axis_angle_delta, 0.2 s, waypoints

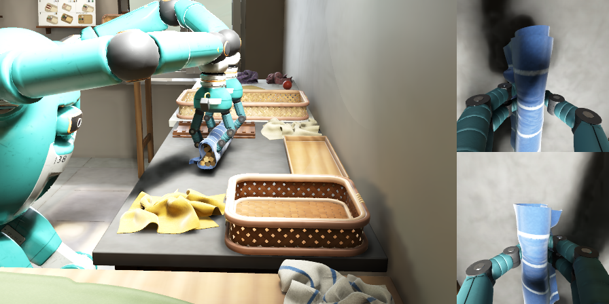R 519 -63 59, -2 0 -100, -99 13 2, 12, tips 0 -14 144, 12 15 146, -12 15 146. L 541 88 59, -2 0 -100, 99 -14 -2, 18, tips 0 17 145, 12 -17 147, -12 -18 147. Base. Camera 609 -1269 391, -4 96 -27, 100 4 0

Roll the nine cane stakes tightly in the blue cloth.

right position: 0.0 0.0 0.0; rotation: 0.55 0.82 -0.16 0.5; gripper: 0.0; thumb: 0.0 0.3 -0.1; index: 0.0 -0.3 -0.1; middle: 0.0 -0.3 -0.1
left position: 0.0 0.0 0.0; rotation: 0.54 -0.84 0.09 0.1; gripper: 0.2; thumb: 0.0 -1.0 -0.4; index: 0.0 0.9 -0.3; middle: 0.0 0.9 -0.3
base: 0.0 -0.1 0.0
